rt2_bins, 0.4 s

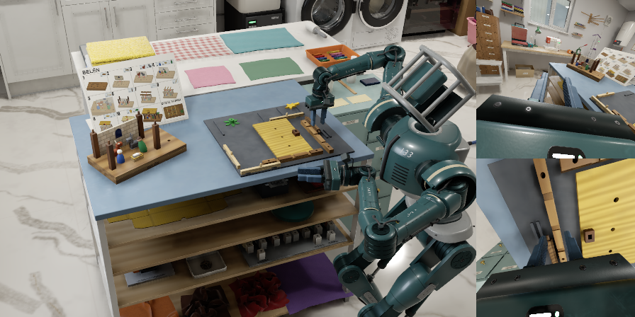R 227 -473 85, 0 0 -100, 99 17 0, 34. L 455 13 187, 97 -26 0, -26 -97 -1, 30. Base. Camera 963 1416 1225, -17 -82 -55, -98 20 0

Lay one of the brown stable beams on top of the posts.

0 127 128 115 126 129 126 177 128 128 128 128 128 128 184 128 128 128
